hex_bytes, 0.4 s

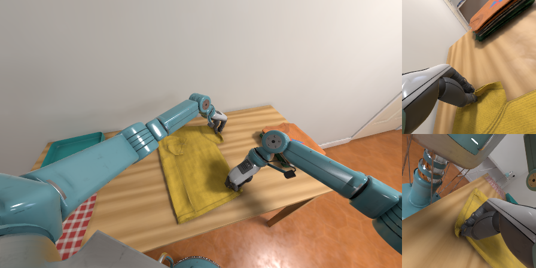R 126 511 225, -2 100 -1, -93 -2 -36, 0, tips 14 40 125, 21 47 125, 5 50 126. L 87 511 518, -2 100 -1, -84 -2 -54, 0, tips 15 -38 125, 21 -52 126, 6 -50 125. Base. Head 20 46. Camera 527, 0 72 70, 100 0 0

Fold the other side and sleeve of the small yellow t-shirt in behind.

80183B76A8898047FEFFF8008008008008008008097F37FE7DF8B86F185B7FC854FFF800800800800800800800800800800800800800800
